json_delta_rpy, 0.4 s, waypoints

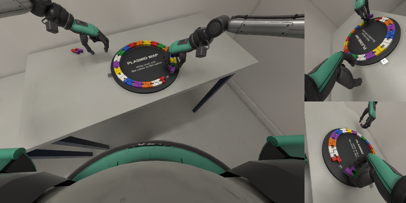R 488 -121 56, 0 0 -100, 45 89 1, 25, tips 15 27 124, 24 67 125, 6 67 125, -10 42 56, -22 42 51. L 579 237 79, 0 0 -100, -35 94 0, 48, tips 14 -16 124, 24 -78 125, 6 -78 125, -10 -40 66, -21 -39 60. Base. Head -2 58. Camera 107 -3 447, 44 -2 -90, -4 -100 0

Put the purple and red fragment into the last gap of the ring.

{"right": {"position": {"x": 0.0, "y": 0.0, "z": -4.0}, "rotation": {"roll": 0.1, "pitch": 0.0, "yaw": -0.1}, "grip": 0.11, "thumb": {"thumb_x": 1.9, "thumb_y": 21.3, "thumb_z": -6.8}, "index": {"index_x": -1.2, "index_y": -10.0, "index_z": -3.0}, "middle": {"middle_x": -0.7, "middle_y": -10.1, "middle_z": -4.1}, "ring": {"ring_x": 0.7, "ring_y": -0.5, "ring_z": 0.2}, "little": {"little_x": 0.4, "little_y": 0.0, "little_z": -0.1}}, "left": {"position": {"x": 65.1, "y": 117.3, "z": -10.0}, "rotation": {"roll": 0.5, "pitch": -0.6, "yaw": 32.1}, "thumb": {"thumb_x": 0.1, "thumb_y": 0.3, "thumb_z": 0.0}, "index": {"index_x": 0.0, "index_y": -0.2, "index_z": 0.0}, "ring": {"ring_x": 0.0, "ring_y": 0.0, "ring_z": 0.1}, "little": {"little_x": 0.2, "little_y": 0.0, "little_z": 0.0}}, "base": {"forward": 0.1, "left": 0.1, "turn_left": 0.0}}
